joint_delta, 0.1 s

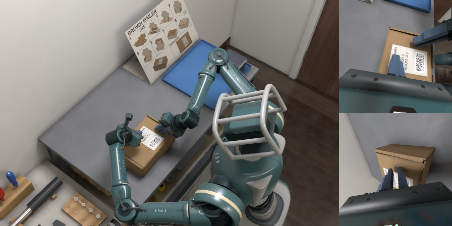R joints 101 33 -105 131 -130 83 11, 439 -82 97, 66 3 -75, -75 -4 -66, 13. L joints 75 27 -73 83 -72 65 -50, 506 -22 96, -7 -71 -70, -99 13 -3, 0. Torso joints 296. Base. Camera -82 859 1666, 27 -53 -80, -88 -47 2

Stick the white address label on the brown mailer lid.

R495500495495496495499501 L491518494549493490525500 B500500500
